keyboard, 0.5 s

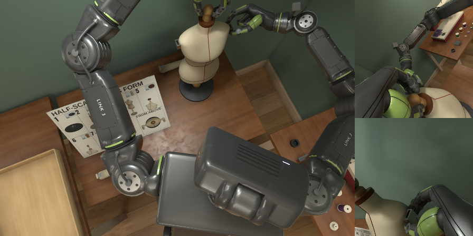R 168 699 494, -87 35 -35, -38 -1 93, 19, tips 16 28 125, 23 63 125, 7 62 125, -10 43 56, -22 42 51. L 79 570 456, 0 100 0, -100 0 1, 24, tips 18 -27 124, 23 -64 125, 6 -68 126, -9 -41 60, -21 -39 55. Base. Camera 1109, -1 97 26, 100 1 0

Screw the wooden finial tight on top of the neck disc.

R> x15 L> z17 thumb -2 8 0 index 0 -8 0 middle 0 -7 -1 ring 0 0 2 little 0 0 2
